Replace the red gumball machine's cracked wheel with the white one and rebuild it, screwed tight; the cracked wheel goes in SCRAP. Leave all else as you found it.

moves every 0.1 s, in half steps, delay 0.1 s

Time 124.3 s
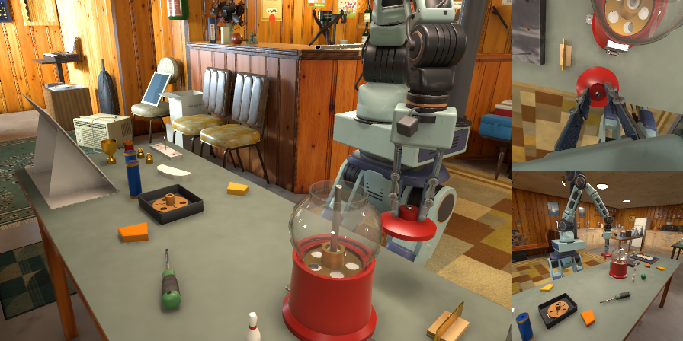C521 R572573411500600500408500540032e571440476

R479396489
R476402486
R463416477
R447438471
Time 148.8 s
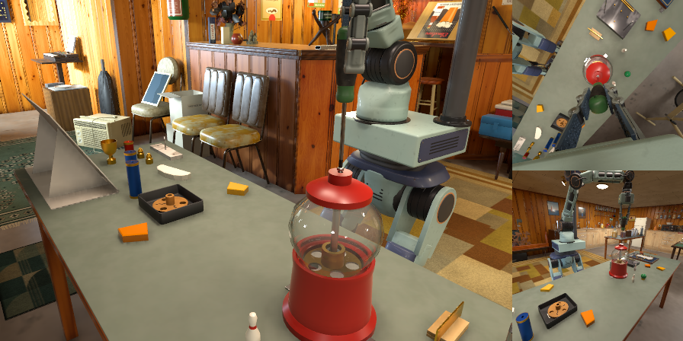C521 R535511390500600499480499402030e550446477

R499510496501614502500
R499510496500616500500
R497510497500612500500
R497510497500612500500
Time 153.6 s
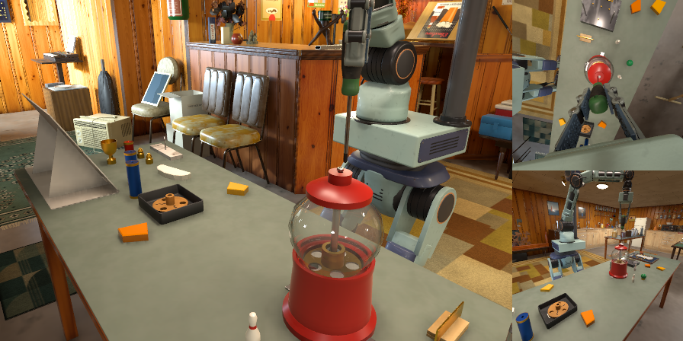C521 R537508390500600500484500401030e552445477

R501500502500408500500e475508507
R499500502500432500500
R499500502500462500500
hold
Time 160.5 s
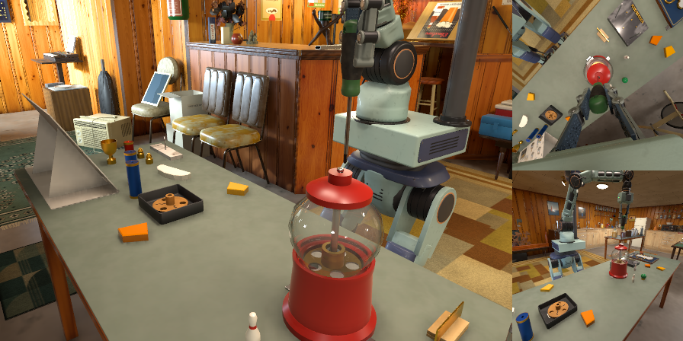C521 R537509391500600500532500405030e548446478

R500500500500488500500
hold
hold
R493502498
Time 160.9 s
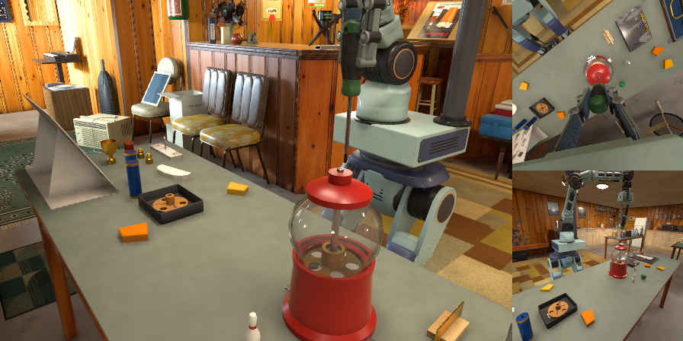C521 R537509391500600500537500407030e548446478

R486506495
R488508495
R495510497
R500512500
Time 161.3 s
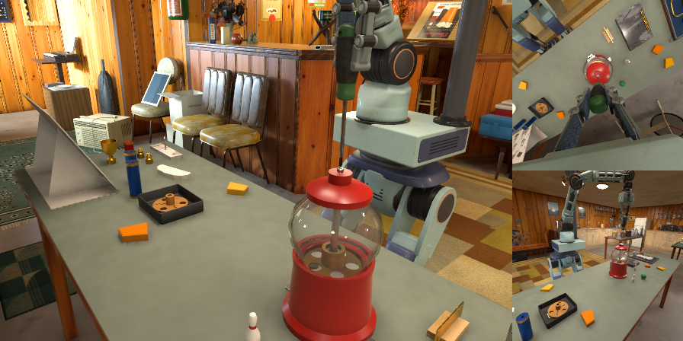C521 R535510390500600500537500407030e547447477

R499512502500504500500
R498508501500526500500
R499510498500554500500
R499510496500582500500
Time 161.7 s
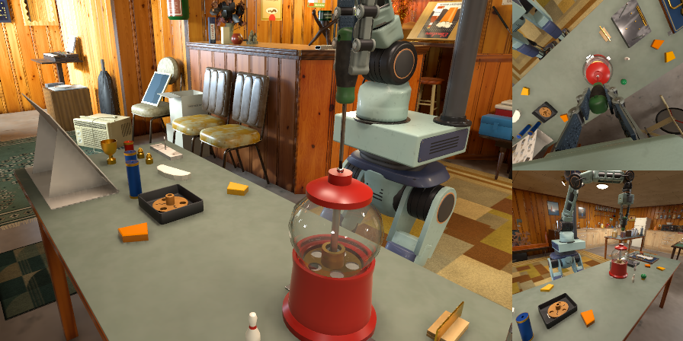C521 R535511390500600500517500401030e548446477

R499510496500602500500
R499510496500610500500
R499510498500614500500
R499510498500612500500
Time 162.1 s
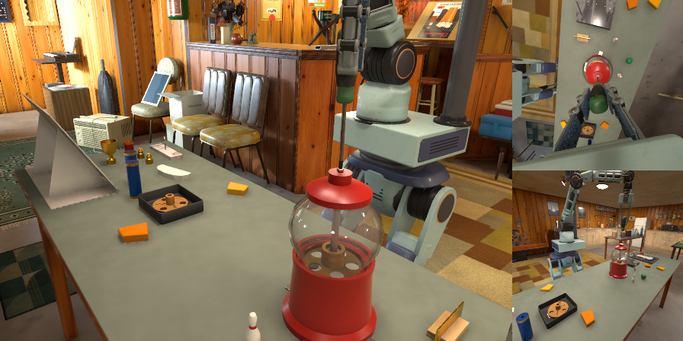C521 R535511390500600500442500419030e553445476

R499510496500614500500
R499510496500614500500
R499508496500612500500
R498508499500612500500
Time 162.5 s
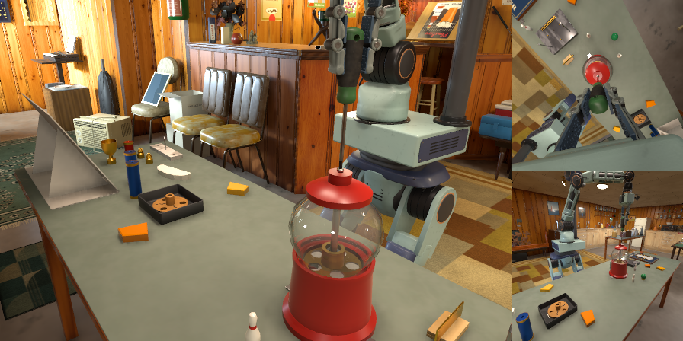C521 R535511389500600500400500490030e557444474

R498508499500612500500
R498508499500614500500
R498508499500614500500
R498508501498612501500
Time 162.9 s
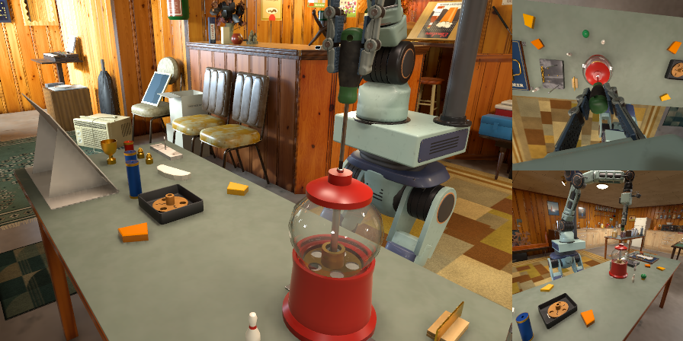C521 R534511389500600500427500569030e560444473

R500508500498612501500
R500508500500614500500
R499508498500614500500
R500508500498614501500
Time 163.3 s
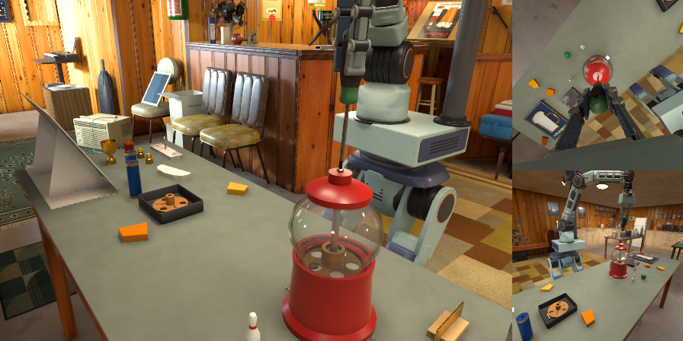C521 R534512389500600501503499600030e563443472

R500508500498614501500
R500508500498612501500
R500508500500610500500
R500508500498594501500
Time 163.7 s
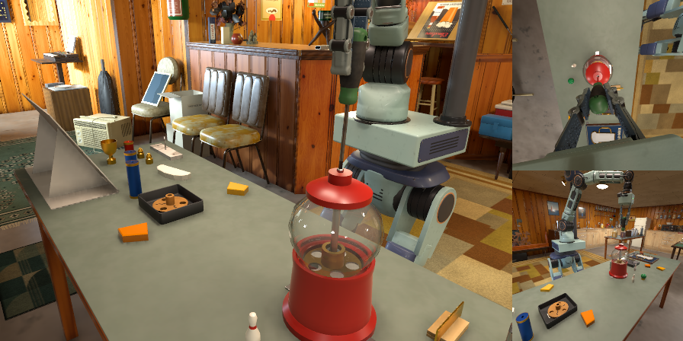C521 R534512390500600500576500565030e566442472

R499508498498570501500
R499508498500538500500
hold
hold
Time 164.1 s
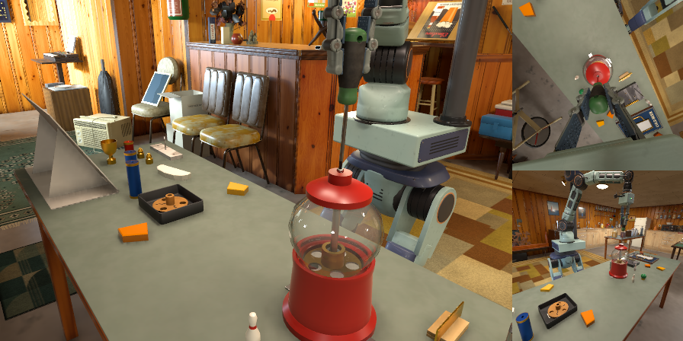C521 R534512390500600500593500537030e567442471

R499498498498498501500
R499488498500492500500
R500484500500472500500e491498504
R500486500498450501500
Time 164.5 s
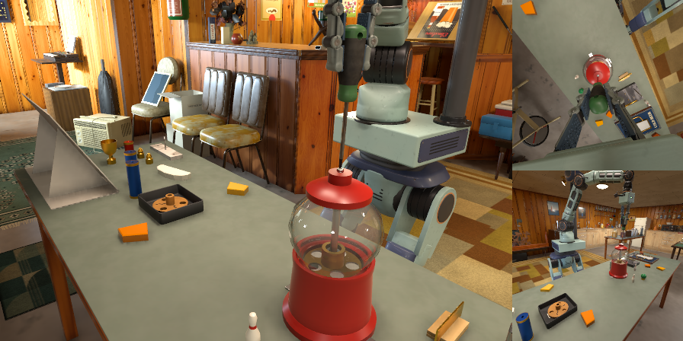C521 R534510390500600500589500546030e566442472

R498492501498424501500
R501498498500402500500
R501500498502390499500
R501500498502388499500
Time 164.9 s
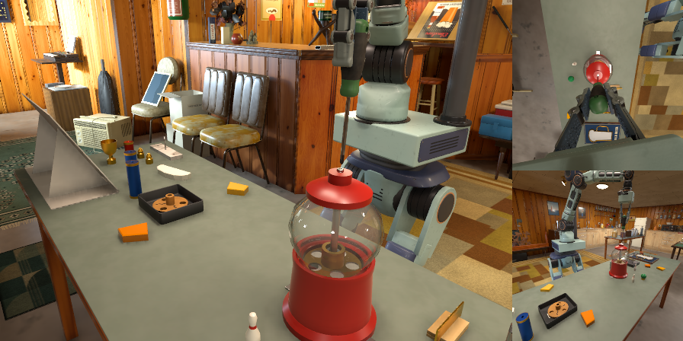C521 R534509390500600500539500592030e564442472

R501500498500388500500
R502500499500388500500
R504500499500388500500
R504500499500390500500
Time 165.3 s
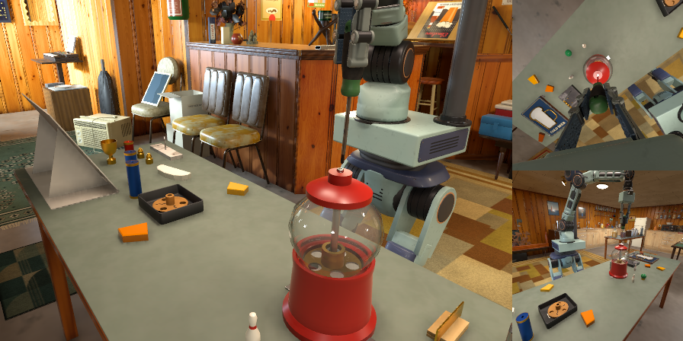C521 R535509389500600500456500590030e562443473

R504500499500390500500
R504500501500388500500
R504500501502388499500
R504500501502390499500e481506505
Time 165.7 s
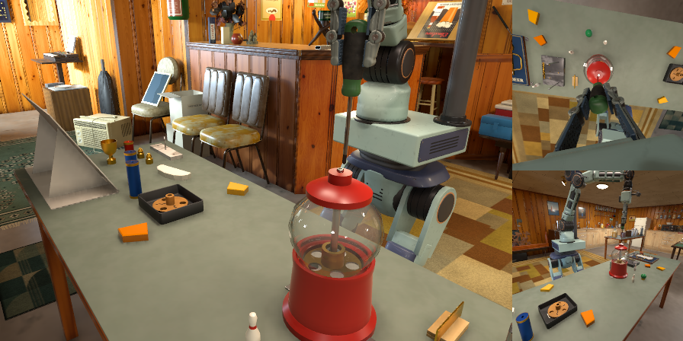C521 R536509389500600500404500527030e559443474

R504500501500390500500
R503500503500388500500
R503500503500390500500
R505500503502388499500
